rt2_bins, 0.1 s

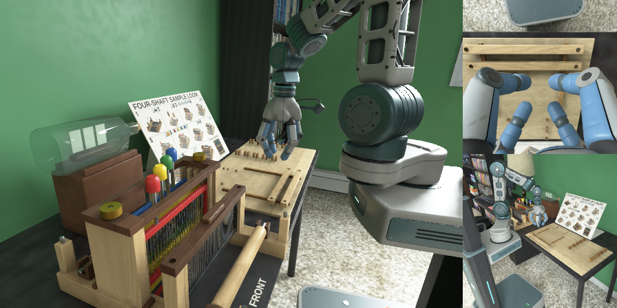R 369 -65 141, 0 1 -100, 81 59 1, 40, tips 0 -29 157, 29 0 157, 0 29 157, -29 0 157. Base. Camera 328 679 388, 23 -92 -33, -97 -25 2

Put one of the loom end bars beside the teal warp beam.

0 126 126 118 128 128 128 192 128 128 128 128 128 128 128 128 128 128 128 128 128 128 128
